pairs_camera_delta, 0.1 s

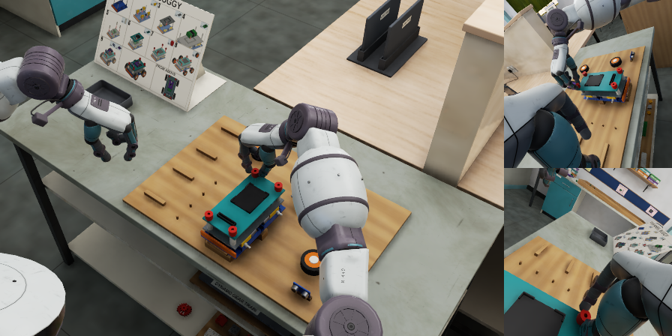R 8 0 1400, -8 64 76, -76 -54 37, 4, tips 15 39 153, 29 70 156, 9 56 87. L -309 -31 1293, -2 69 73, -99 7 -9, 14, tips 21 -34 153, 23 -82 155, 9 -55 93. Base. Camera 1905, 0 -69 -72

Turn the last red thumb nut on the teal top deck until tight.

R: position x=+0 y=+0 z=-1 grip=-4 thumb thumb_x=+10 thumb_y=+10 thumb_z=-2 index index_x=-3 index_y=-11 index_z=-3 middle middle_x=+0 middle_y=+0 middle_z=+0 | L: position x=+0 y=+0 z=+0 grip=+1 thumb thumb_x=+0 thumb_y=+0 thumb_z=+0 index index_x=+0 index_y=+0 index_z=+0 middle middle_x=+0 middle_y=+0 middle_z=+0 | base forward=+0 left=+0 turn_left=+0.0
